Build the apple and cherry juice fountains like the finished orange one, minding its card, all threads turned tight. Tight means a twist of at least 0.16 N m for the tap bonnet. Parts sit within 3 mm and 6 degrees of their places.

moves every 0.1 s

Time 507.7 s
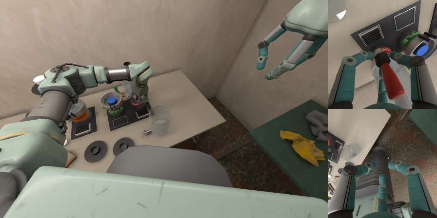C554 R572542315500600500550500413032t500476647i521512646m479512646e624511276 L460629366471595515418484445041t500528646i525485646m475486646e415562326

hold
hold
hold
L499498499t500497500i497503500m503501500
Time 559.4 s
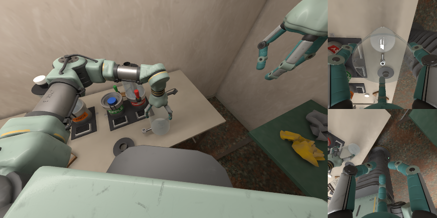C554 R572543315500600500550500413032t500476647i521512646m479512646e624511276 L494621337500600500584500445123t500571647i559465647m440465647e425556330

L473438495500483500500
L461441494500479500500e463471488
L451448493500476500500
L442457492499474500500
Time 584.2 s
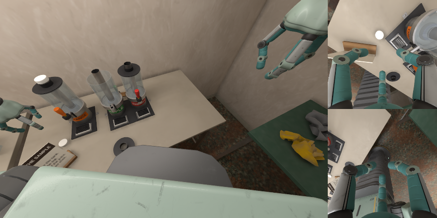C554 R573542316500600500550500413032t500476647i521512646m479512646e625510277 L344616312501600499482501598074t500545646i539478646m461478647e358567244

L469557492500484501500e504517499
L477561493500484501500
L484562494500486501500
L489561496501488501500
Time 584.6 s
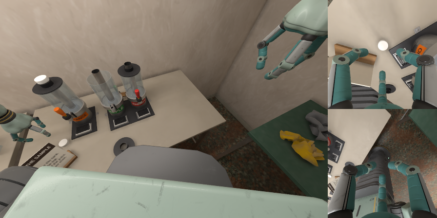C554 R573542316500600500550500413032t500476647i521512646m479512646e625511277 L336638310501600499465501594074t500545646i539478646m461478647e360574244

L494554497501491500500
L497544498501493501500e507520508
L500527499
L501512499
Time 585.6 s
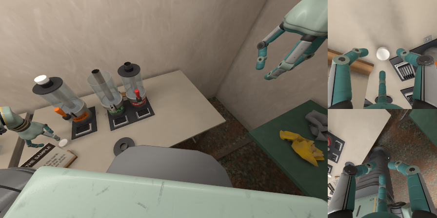C554 R573543316500600500550500413032t500476647i521512646m479512646e625511277 L335653310500600500458500591074t500545646i539478646m461478647e362582246

L518519498
L520533498
L515539499
L508538499500499499500e509519509
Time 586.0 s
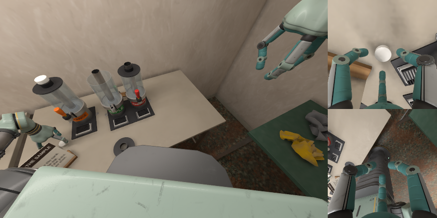C554 R573543316500600500550500413032t500476647i521512646m479512646e625511277 L340662309500600500457500591074t500545646i539478646m461478647e365588245

L504531499
L501518499
L500508499
hold
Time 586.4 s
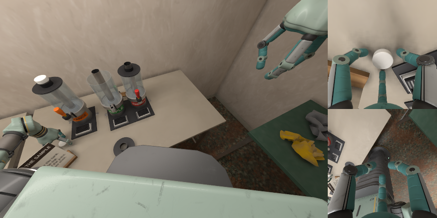C554 R573542316500600500550500413032t500476647i521512646m479512646e625511277 L341671309501600499457501590074t500545646i539478646m461478647e367591247

hold
hold
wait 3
Lt500496500i497502500m504502500
Lt500495500i496502500
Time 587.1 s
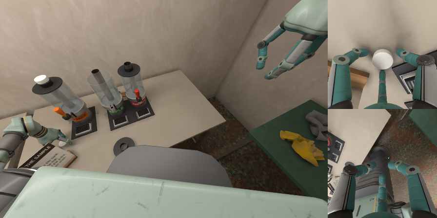C554 R573542316500600500550500413032t500476647i521512646m479512646e625511277 L340671310501600500457501590072t500544647i538478646m462478647e367591248

Lt500495500i496502500m504502500
Lt500495500i496502500m504503500
Lt500495500i496502500m504503500
Lt500495500i496502500m504503500
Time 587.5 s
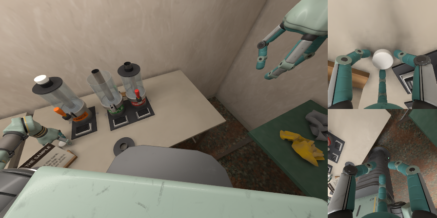C554 R573542316500600500550500413032t500476647i521512646m479512646e625511277 L340671310501600500457501590062t500538647i534480646m466481647e367591248

Lt500495500i496502500m505502500
Lt500495500i496502500m505502500
Lt500495500i497502500m505502500
Lt500495500i497502500m504503500
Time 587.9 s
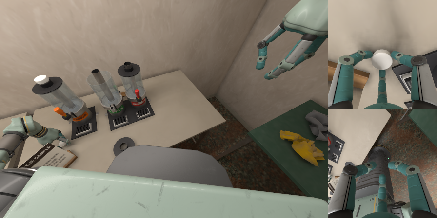C554 R573542316500600500550500413032t500476647i521512646m479512646e625511277 L340671310501600500457501590049t500531647i529483646m472484647e367591248

Lt500495500i497502500m504503500
Lt500499499i499501500m502501499
Lt500494498i493504498m508505497
Lt500489496i487508495m514508494
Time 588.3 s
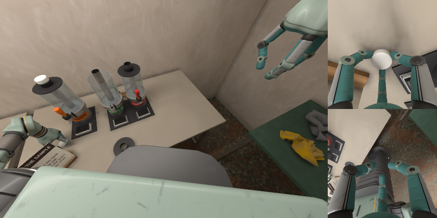C554 R573542316500600500550500413032t500476647i521512646m479512646e625511277 L340671310501600500457501590046t500529646i528483646m474484646e367591248

L501498499t500486495i483510493m517510493
L501494499
L502491499
L501491499
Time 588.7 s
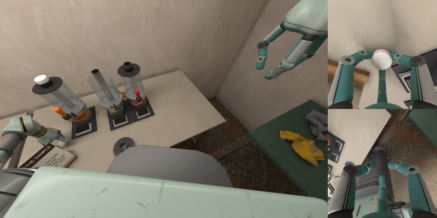C554 R573542316500600500550500413032t500476647i521512646m479512646e625511277 L341670310501600500457501590044t500529646i527484646m475485646e367591247

hold
hold
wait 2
Le496491502
Le492482504
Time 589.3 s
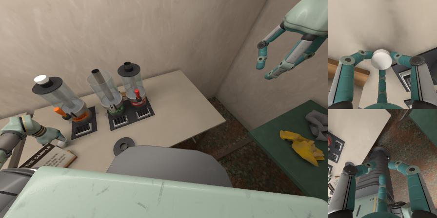C554 R573542316500600500550500413032t500476647i521512646m479512646e625511277 L341669310501600500457501590044t500529646i527484646m475485646e366590247

Le490476506
Le490474508
Le491474509
Le492474510
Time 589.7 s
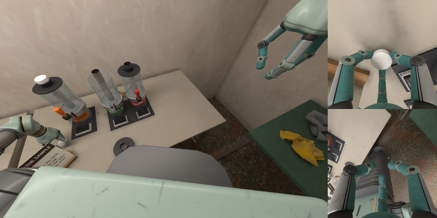C554 R573542316500600500550500413032t500476647i521512646m479512646e625511277 L341669310501600499457501590044t500529646i527484646m475485646e362581249

Le494477511
Le495477511
Le496479512
Le497482512
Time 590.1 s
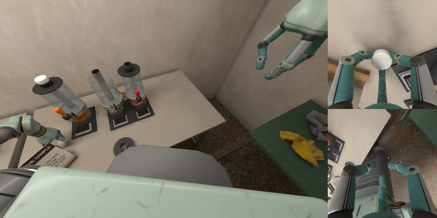C554 R573542316500600500550500413032t500476647i521512646m479512646e625511277 L341669310501600500457501590044t500529646i527484646m475485646e360573253

Le498485511
Le499487509
Le499489510
hold
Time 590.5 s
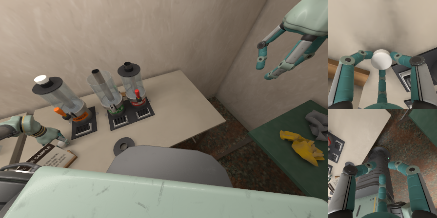C554 R573543316500600500550500413032t500476647i521512646m479512646e625511277 L341669310501600500457501590044t500529646i527484646m475485646e359568256

Le500492508
hold
Le500493508
hold
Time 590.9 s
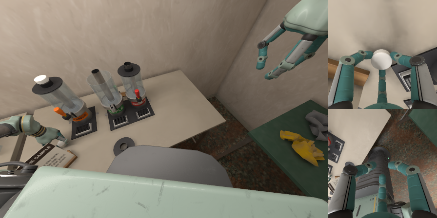C554 R573542316500600500550500413032t500476647i521512646m479512646e625511277 L341669310501600500457501590044t500529646i527484646m475485646e359565259

Le501493507
hold
hold
hold
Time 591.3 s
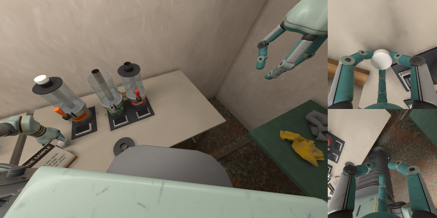C554 R573542316500600500550500413032t500476647i521512646m479512646e625511277 L341669310501600500457501590044t500529646i527484646m475485646e359563260

hold
hold
L501482498
L501465499
L501445499500499501500
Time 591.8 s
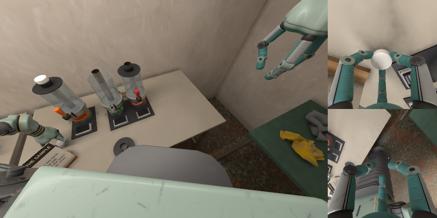C554 R573542315500600500550500413032t500476647i521512646m479512646e625511277 L341665309501600500457501590044t500529646i527484646m475485646e359560259

L502436499
L504430498500498500500
L508429498
L521434498500498500500e499467478
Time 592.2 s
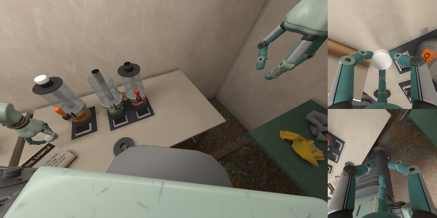C554 R573542315500600500550500413032t500476647i521512646m479512646e625511277 L341646309500600500455500590044t500529646i527484646m475485646e357545252

L535441497500498500500
L549451496500498500500
L558460495500498500500
L564468495500498500500
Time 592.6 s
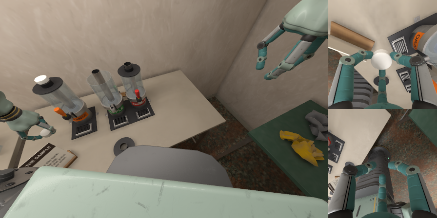C554 R573543316500600500550500413032t500476647i521512646m479512646e625511277 L353627309500600500454500589044t500529646i527484646m475485646e357536245

L567473495500497499500
L567475495500497499500
L568476495500497499500
L568477495500497500500
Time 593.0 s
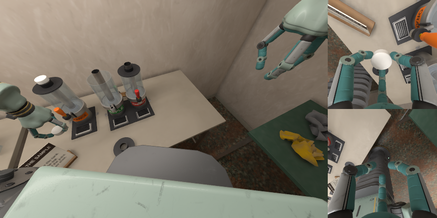C554 R573543316500600500550500413032t500476647i521512646m479512646e625511277 L378617308500600500450500587044t500529646i527484646m475485646e357533244

L568477495500497500500
L568477495500497500500
L568476496500497499500
L568476497500497499500
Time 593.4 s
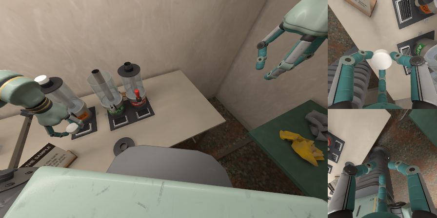C554 R573543316500600500550500413032t500476647i521512646m479512646e625511277 L398610306499600500448500585044t500529646i527484646m475485646e357542252

L567475501500497499500e515566567
L564475509500497500500e527562582
L561473519499497500500e539543591
L555471531499497500500e542515586
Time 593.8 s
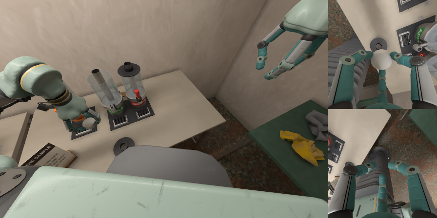C554 R573542316500600500550500413032t500476647i521512646m479512646e625511277 L421602308500600501445499583044t500529646i527484646m475485646e364562277

L548471541499497500500e542490575
L537472550500497500500e535474558
L528474556500497500500e531466546
L521474561501497500500
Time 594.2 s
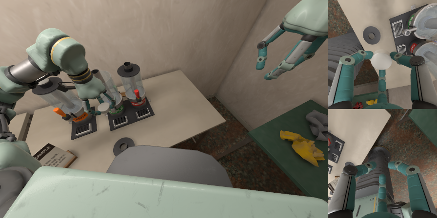C554 R572543315500600500550500413032t500476647i521512646m479512646e625511277 L437592325500600499441500581044t500529646i527484646m475485646e376556299

L518475563
L517476564501498500500e534471533
L517477564500498500500
L517476564501497500500
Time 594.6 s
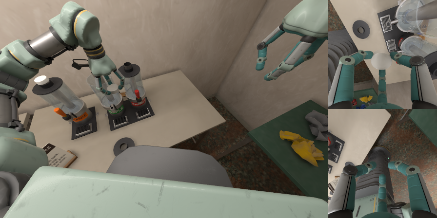C554 R573543315500600500550500413032t500476647i521512646m479512646e625511277 L443584347500600499439500579044t500529646i527484646m475485646e387546311

L517476564
L517475563501498500500
L517475563501498500500
L517476560
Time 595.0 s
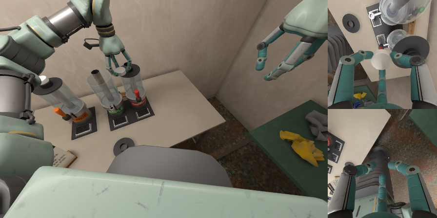C554 R572543315500600500550500413032t500476647i521512646m479512646e625511277 L449577369500600499437501578044t500529646i527484646m475485646e403537320

L516478558501498500500
L514481551
L512484543
L508489528
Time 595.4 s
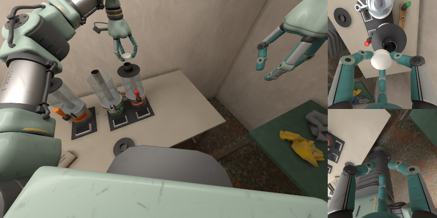C554 R572543315500600500550500413032t500476647i521512646m479512646e625511276 L453571386500600499436501576044t500529646i527484646m475485646e423529327

L503494514
L500497503
Lm515509494
L498499498501500500500
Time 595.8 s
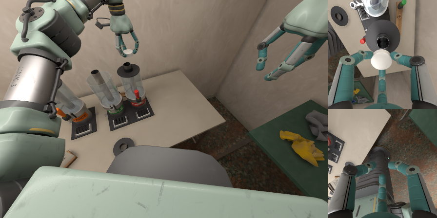C554 R572543315500600500550500413032t500476647i521512646m479512646e625511276 L455568392499600499436500577044t500529646i527484646m475485646e429527328

hold
hold
hold
hold
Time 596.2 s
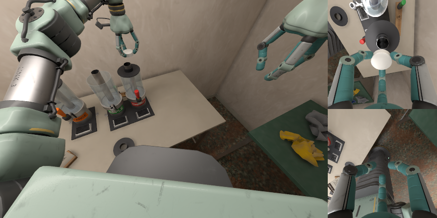C554 R572543315500600500550500413032t500476647i521512646m479512646e625511276 L455568393499600500436500577044t500529646i527484646m475485646e430527328

L500499497
L496501497501500499500
L487507496501500497500
L480515496502500495500
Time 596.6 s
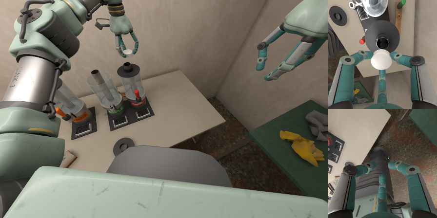C554 R572543315500600500550500413032t500476647i521512646m479512646e625511276 L454569392500600501436500577044t500529646i527484646m475485646e427528328

L479524496503500493500
L485528496503500492500
L491525497
L496519498502500496500e492522501
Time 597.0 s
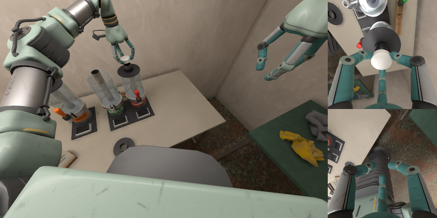C554 R573543315500600500550500413032t500476647i521512646m479512646e625511276 L449578392508600504436503577044t500529646i527484646m475485646e416536326

L499512498502500497500
L501508498502500496500
hold
L502500499
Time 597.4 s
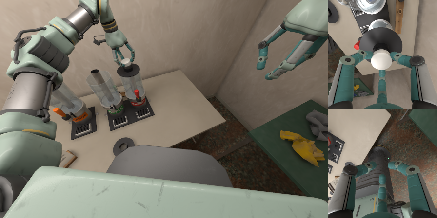C554 R572542315500600500550500413032t500476647i521512646m479512646e624511276 L448581392512599506436503577044t500529646i527484646m475485646e413541326

L502499499
L503500500499500501500
L503501500498500505500
L503501499497500508500
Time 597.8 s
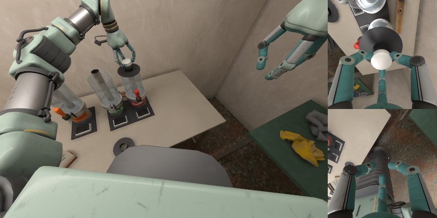C554 R572542315500600500550500413032t500476647i521512646m479512646e625511276 L449581392512599505436504577044t500529646i527484646m475485646e415540327

L503502499496500510500
L501501498496500509500
L500501498497500506500
L499499498
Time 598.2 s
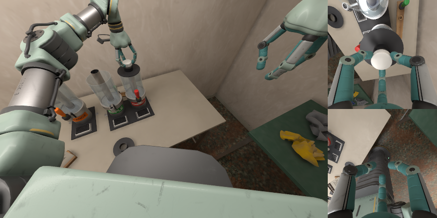C554 R572543315500600500550500413032t500476647i521512646m479512646e624511276 L450583392501600500436501577044t500529646i527484646m475485646e421537328

hold
hold
hold
hold
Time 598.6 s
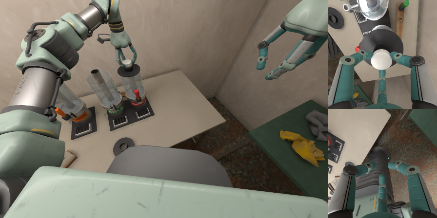C554 R572543315500600500550500413032t500476647i521512646m479512646e625511276 L449583392500600500436500577044t500529646i527484646m475485646e422537328

hold
hold
L499499498
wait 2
L499507497t501483493i479513490m520512491
L499514498t500471485i464521477m534520478
L499519498t500461475i455527462m545526463
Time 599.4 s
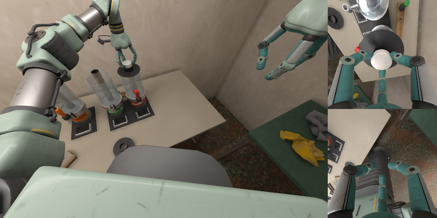C554 R572543315500600500550500413032t500476647i521512646m479512646e625511276 L449584392500600500436500577043t500528646i527484645m475485646e421538328

L500520498i455527463
L500519498
Li455527465m544527463
L499518500
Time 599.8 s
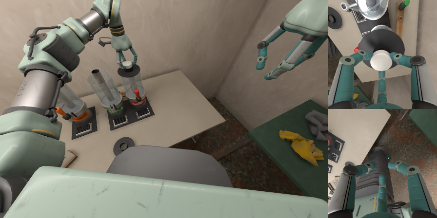C554 R572543316500600500550501413032t500476647i521512646m479512646e624511278 L449585394500600501436499577042t500527645i526484644m476485645e421540330

hold
hold
hold
L498510500
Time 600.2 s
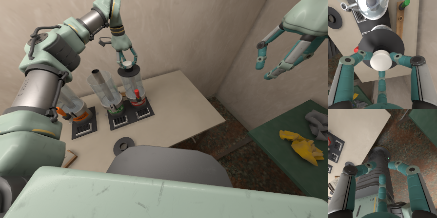C554 R572543316500600500550500413032t500476647i521512646m479512646e624511278 L449585394500600501436499577042t500527644i526483644m476485645e421540330

L499503500
L499502500
L499502499
hold
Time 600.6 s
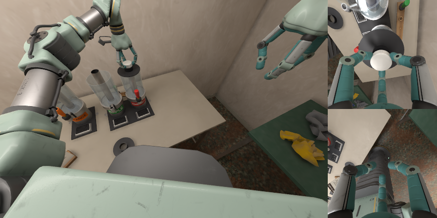C554 R572543315500600500550500413032t500476647i521512646m479512646e624511277 L449585393500600500436500577042t500527644i526483644m476485645e422539329

hold
hold
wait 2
Lt500479491i474516487m526516486
Lt500499500i499500500m501500500
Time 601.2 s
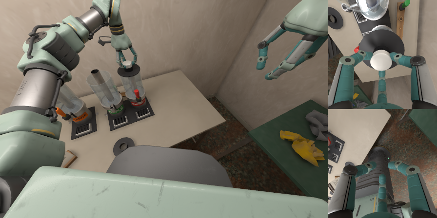C554 R572543315500600500550500413032t500476647i521512646m479512646e624511277 L449585393500600500436500577043t500527645i527483645m475485645e421539329

L499501498t500501500i501500500m499500500
L499501498t500502500i501499500m499499500
L499500498t500503500i502499500m498499500
L500498498t500506500i504498500m495497500
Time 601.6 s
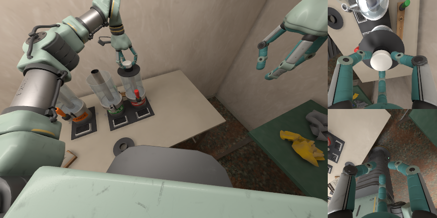C554 R572543315500600500550500413032t500476647i521512646m479512646e625511276 L449585392500600500436500577050t500531645i529481645m473483645e421539328

L500491498t500508501i506498501m493497501
L499483497i504499501m495498501
L491473493500502500500
L482467487500504500500
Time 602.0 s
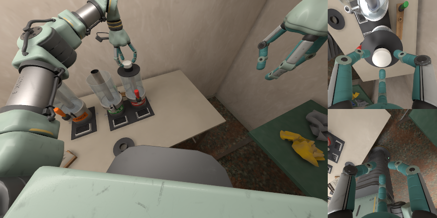C554 R572543315500600500550500413032t500476647i521512646m479512646e624511276 L448580391500600500436500577061t500538646i534480646m467481646e421536328

L467468478500508500500
L455475471500511500500m499500500
L446483466500514500500
L444488465500516500500
